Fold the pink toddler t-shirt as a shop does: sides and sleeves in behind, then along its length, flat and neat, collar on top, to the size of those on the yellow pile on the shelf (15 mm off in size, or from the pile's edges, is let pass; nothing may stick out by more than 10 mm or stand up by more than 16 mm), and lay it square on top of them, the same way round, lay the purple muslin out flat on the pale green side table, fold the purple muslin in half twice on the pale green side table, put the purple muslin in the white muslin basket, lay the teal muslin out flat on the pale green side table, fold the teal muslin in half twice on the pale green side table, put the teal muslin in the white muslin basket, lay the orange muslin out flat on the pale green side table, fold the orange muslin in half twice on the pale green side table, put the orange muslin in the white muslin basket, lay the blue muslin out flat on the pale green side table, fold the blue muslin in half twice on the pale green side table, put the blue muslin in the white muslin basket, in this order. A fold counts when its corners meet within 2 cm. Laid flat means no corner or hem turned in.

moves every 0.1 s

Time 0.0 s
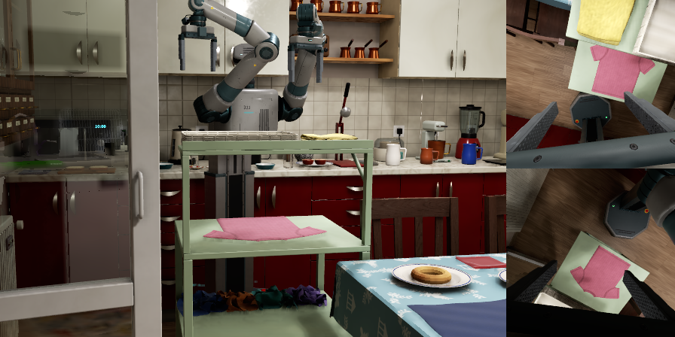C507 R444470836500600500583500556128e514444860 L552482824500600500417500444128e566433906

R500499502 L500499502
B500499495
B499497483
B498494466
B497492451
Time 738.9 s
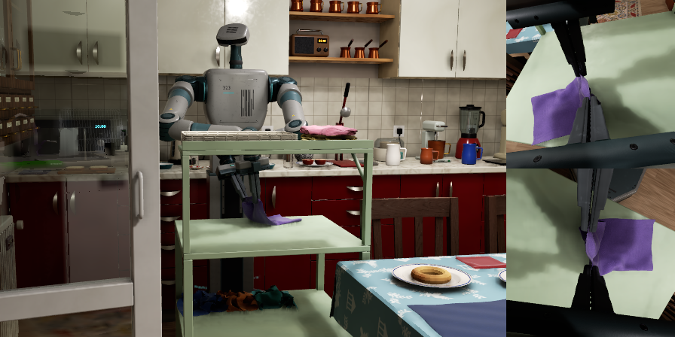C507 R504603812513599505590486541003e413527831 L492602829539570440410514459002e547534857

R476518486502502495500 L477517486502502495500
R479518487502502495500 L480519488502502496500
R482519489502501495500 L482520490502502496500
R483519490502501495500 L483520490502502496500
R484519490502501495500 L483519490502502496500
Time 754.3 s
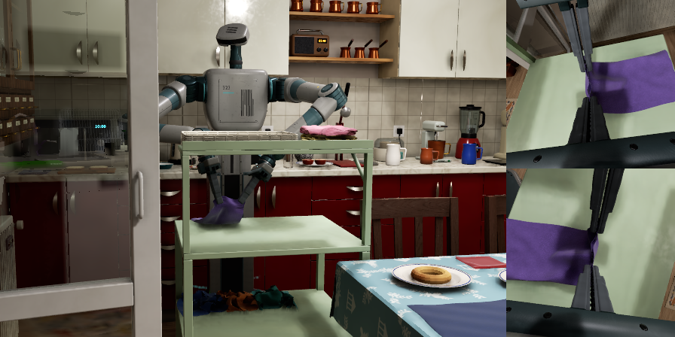C507 R469600794528595486536476410003e374527842 L488600801447574459465524590002e584496857

R510503478491500497500 L510505480492499497500
R505502490491500496500 L506504491491499497500
R499502504490500496500 L500503506491499497500e509525508
R494501517490500496500 L495501517490500497500
R492501522491500496500 L492501522490500497500
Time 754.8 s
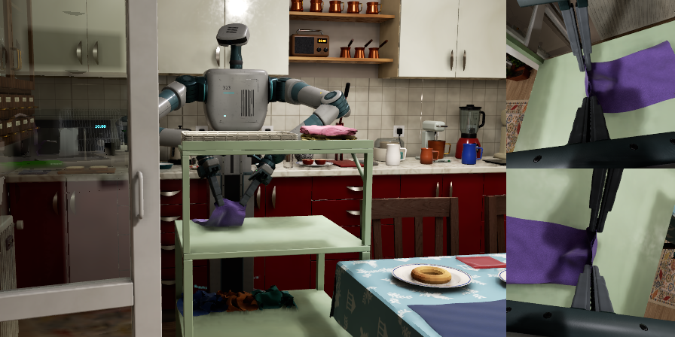C507 R470601792532591474534463414003e372530845 L489602800450571451466536587002e587504859

R492501523491500496500 L492501522491500496500
R492502523492500497500 L492502521491500497500
R492502523492500497500 L492502522491500497500
R492502523491500496500 L491503523491500497500
R491505524490500496500 L491504524490500496500
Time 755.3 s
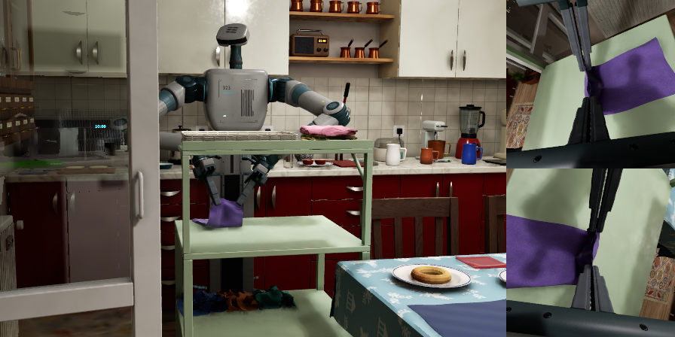C507 R466603801537585463532451419003e363533853 L485603809453567442468548581002e589515863

R491507524489500495500 L491506524488500496500e493530507
R490509525488500495500 L491509525488500495500e492533508
R491510525488500495500 L491510525488499495500e490534509
R493508521490500496500 L492508521490499496500e491529508
R495506516492500497500 L494505516492500497500
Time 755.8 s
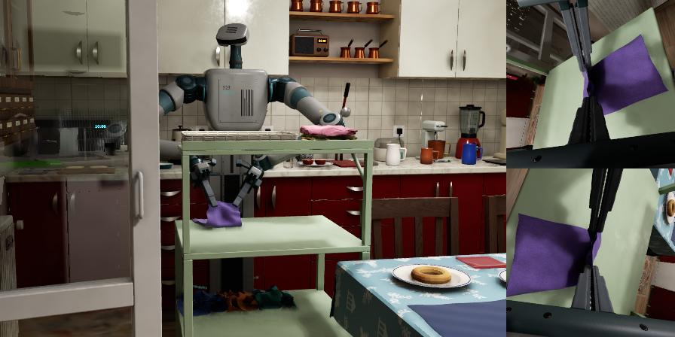C507 R462606810542576451529438427003e354540865 L482606818458560432471562573002e586527866

R499503512494499498500 L496504512494500498500
R503502511495499498500e498526526 L497503510495500499500
R502502510495499498500e501542543 L497503510495500499500
R496503509496500498500e502548552 L498502509496500499500
R493502506496501499500e501534540 L498501507497500499500
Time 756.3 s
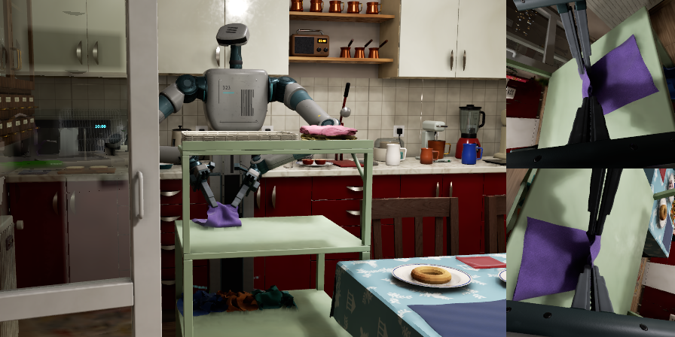C507 R462608814545572447528433432003e353550877 L480608822459556428472567569002e584533868

Re501518522
hold
hold
hold
L501499501
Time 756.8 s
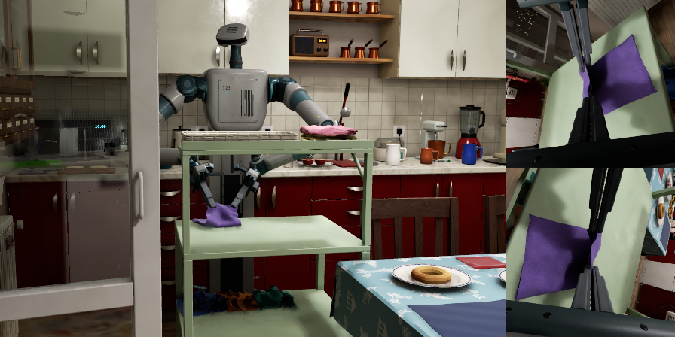C507 R461608814544571445527431432003e353555883 L480608822459556428473568568002e584534868

hold
R501500505499500499500e505516517 L499501505499500499500
R498502509498500499500e510533541 L497503508497500499500
R496505513497500499500e516545560 L495505512496500498500
R492506514495501499500e519546568 L494506514495500498500
